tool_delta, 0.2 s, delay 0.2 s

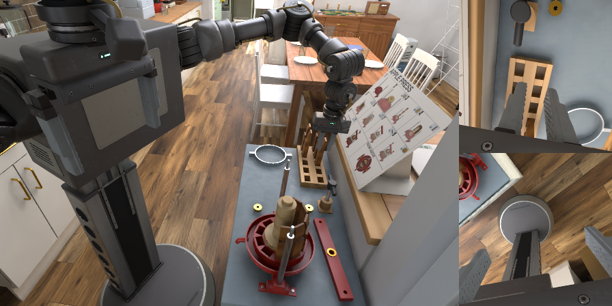R -139 186 279, 0 100 0, -53 0 -85, 110. L 340 528 754, 0 100 -1, -98 0 19, 22. Base. Camera 1502, 1 60 80, 100 -1 0

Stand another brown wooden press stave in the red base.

R500500500 L389476516501499494500 B500500500
